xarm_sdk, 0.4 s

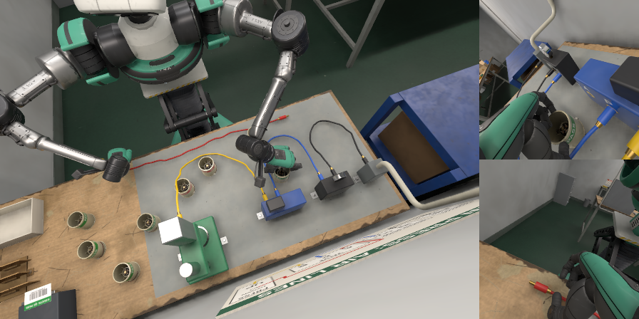R 336 -302 838, -1 -32 -95, -100 2 1, 14, tips 17 27 106, 17 67 108, 7 44 74, -10 40 66, -22 39 60. L 578 259 851, 0 0 -100, -27 -96 0, 33, tips 15 -14 109, 15 -81 110, 7 -44 74, -10 -40 66, -22 -39 59. Base. Camera 804 84 1609, -39 6 -92, 34 94 -8
right.set_servo_cartesian([335.9, -302.2, 837.6, 179.5, -18.9, -90.8])
right.set_gripper_position(121)
right.move_thumb(17.1, 26.8, 106.4)
right.move_index(17.4, 67.3, 107.7)
right.move_middle(6.6, 43.6, 73.7)
right.move_ring(-9.5, 40.0, 66.3)
right.move_little(-21.6, 39.4, 59.9)
left.set_servo_cartesian([577.7, 258.8, 850.9, 180.0, -0.1, -15.8])
left.set_gripper_position(295)
left.move_thumb(15.5, -14.0, 108.6)
left.move_index(15.4, -80.8, 110.0)
left.move_middle(6.6, -43.9, 74.0)
left.move_ring(-9.9, -39.9, 65.9)
left.move_little(-21.6, -39.2, 59.4)
base.move(0.0, 0.0, 0.0)

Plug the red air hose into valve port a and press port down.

right.set_servo_cartesian([335.9, -302.3, 837.6, 179.5, -18.9, -90.8])
right.set_gripper_position(124)
right.move_thumb(16.7, 26.5, 106.3)
right.move_index(16.9, 68.0, 107.7)
right.move_middle(6.6, 43.5, 73.0)
right.move_ring(-9.5, 40.0, 66.4)
right.move_little(-21.5, 39.5, 59.9)
left.set_servo_cartesian([573.1, 254.0, 852.5, 180.0, -0.1, -15.8])
left.set_gripper_position(154)
left.move_thumb(15.1, -20.9, 109.4)
left.move_index(15.5, -73.2, 110.4)
left.move_middle(6.6, -43.9, 71.0)
left.move_ring(-9.9, -39.9, 63.0)
left.move_little(-20.6, -39.2, 57.4)
